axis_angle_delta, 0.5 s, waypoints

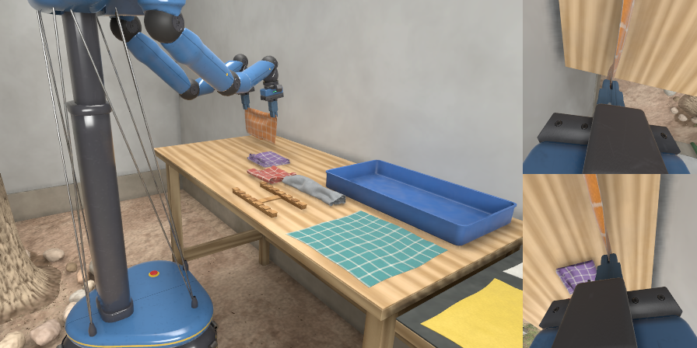R 670 62 168, 14 0 -99, 99 0 14, 3. L 669 308 168, 15 0 -99, -99 0 -15, 3. Base. Camera -331 -1378 478, 52 79 -32, 84 -54 1

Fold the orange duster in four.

right position: 0.0 0.0 4.4; gripper: 0.6
left position: 0.0 0.1 4.4; gripper: 0.5
base: 0.0 0.0 0.0
